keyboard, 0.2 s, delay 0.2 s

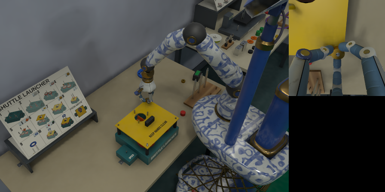R 18 1123 1117, 1 100 0, -34 1 94, 20, tips 0 -16 145, 18 2 145, -17 11 147. Base. Camera 2022, 0 70 71, 100 0 0

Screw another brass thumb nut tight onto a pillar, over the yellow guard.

> r1 x12 thumb -1 -10 5 index 19 -2 8 middle -13 14 9
